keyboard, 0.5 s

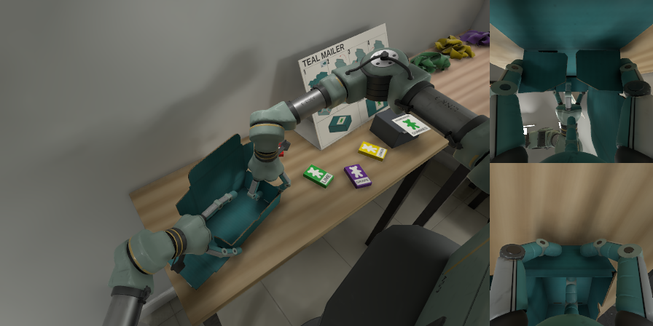R 35 654 487, 0 100 -1, 33 -1 -94, 32, tips 0 -25 134, 21 11 132, -21 12 133. L -83 620 363, 53 58 62, -85 41 34, 142, tips 0 81 147, 69 -41 147, -70 -41 147. Base. Camera 675, -3 74 67, 100 4 0

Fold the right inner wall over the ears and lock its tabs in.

R> x4 thumb 0 -1 -1 index -8 -5 -4 middle 7 -4 -4 L> x11 thumb 0 1 0 index 2 0 0
